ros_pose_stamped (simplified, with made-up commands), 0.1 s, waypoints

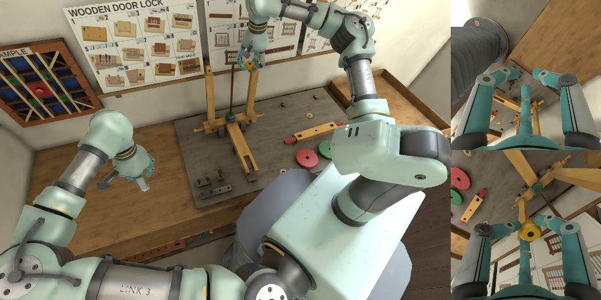R 557 -328 1243, 8 -6 -100, 99 -10 8, 32, tips 0 -18 143, 26 11 146, -25 11 146. L 474 232 1164, 0 0 -100, 71 71 0, 27, tips 0 22 146, 19 -11 146, -19 -11 146. Base. Camera 85 274 1780, 40 -40 -83, -69 -72 2
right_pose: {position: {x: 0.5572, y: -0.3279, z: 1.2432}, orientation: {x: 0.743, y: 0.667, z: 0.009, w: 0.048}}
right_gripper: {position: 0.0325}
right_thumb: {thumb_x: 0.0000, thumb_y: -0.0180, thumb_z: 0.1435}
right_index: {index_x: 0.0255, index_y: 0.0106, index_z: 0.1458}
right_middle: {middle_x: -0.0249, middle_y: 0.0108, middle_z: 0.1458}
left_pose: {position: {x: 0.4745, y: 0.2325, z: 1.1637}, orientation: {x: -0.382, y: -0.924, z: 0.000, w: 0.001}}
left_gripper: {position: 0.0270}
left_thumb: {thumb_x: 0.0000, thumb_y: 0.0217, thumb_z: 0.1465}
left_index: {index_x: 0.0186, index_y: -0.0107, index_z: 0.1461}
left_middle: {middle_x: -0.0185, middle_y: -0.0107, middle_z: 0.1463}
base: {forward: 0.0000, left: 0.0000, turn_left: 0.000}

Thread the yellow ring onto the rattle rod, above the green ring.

right_pose: {position: {x: 0.6158, y: -0.3275, z: 1.2547}, orientation: {x: 0.681, y: 0.731, z: 0.024, w: 0.026}}
right_gripper: {position: 0.0176}
right_thumb: {thumb_x: 0.0000, thumb_y: -0.0171, thumb_z: 0.1429}
right_index: {index_x: 0.0115, index_y: 0.0085, index_z: 0.1417}
right_middle: {middle_x: -0.0120, middle_y: 0.0094, middle_z: 0.1417}
left_pose: {position: {x: 0.4746, y: 0.2318, z: 1.1631}, orientation: {x: -0.381, y: -0.925, z: 0.002, w: 0.000}}
left_gripper: {position: 0.0272}
left_thumb: {thumb_x: 0.0000, thumb_y: 0.0218, thumb_z: 0.1464}
left_index: {index_x: 0.0182, index_y: -0.0104, index_z: 0.1460}
left_middle: {middle_x: -0.0180, middle_y: -0.0104, middle_z: 0.1463}
base: {forward: 0.0000, left: 0.0002, turn_left: 0.000}
